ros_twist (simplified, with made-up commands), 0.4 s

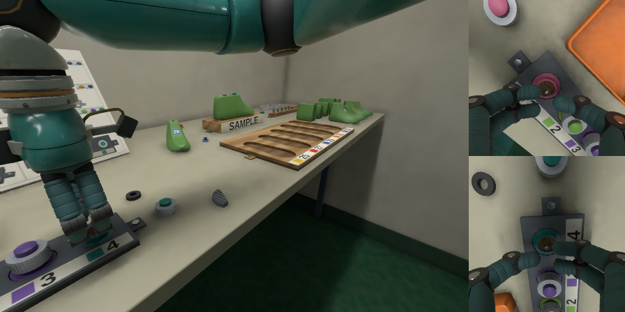R 436 -115 878, 0 -1 -100, -100 8 0, 13, tips 0 -16 130, 12 15 131, -12 14 131. L 445 53 878, 0 -1 -100, 69 -72 1, 13, tips 0 15 129, 12 -14 130, -12 -14 130. Base. Head -52 22. Camera 165 -73 1054, 58 -73 -37, -78 -62 0

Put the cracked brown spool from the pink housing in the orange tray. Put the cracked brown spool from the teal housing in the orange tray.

right_twist: {linear: {x: 0.000, y: 0.000, z: -0.022}, angular: {x: 0.00, y: 0.00, z: 0.00}}
right_gripper: {position: 0.013}
right_thumb: {thumb_x: 0.000, thumb_y: 0.000, thumb_z: 0.000}
right_index: {index_x: 0.000, index_y: 0.000, index_z: 0.000}
right_middle: {middle_x: 0.000, middle_y: 0.000, middle_z: 0.000}
left_twist: {linear: {x: 0.000, y: 0.000, z: -0.022}, angular: {x: 0.00, y: 0.00, z: 0.00}}
left_gripper: {position: 0.012}
left_thumb: {thumb_x: 0.000, thumb_y: 0.000, thumb_z: 0.000}
left_index: {index_x: 0.000, index_y: 0.000, index_z: 0.000}
left_middle: {middle_x: 0.000, middle_y: 0.000, middle_z: 0.000}
cmd_vel: {linear: {x: 0.000, y: 0.000}, angular: {z: 0.000}}
head: {pan: 0.00, tilt: 0.00}
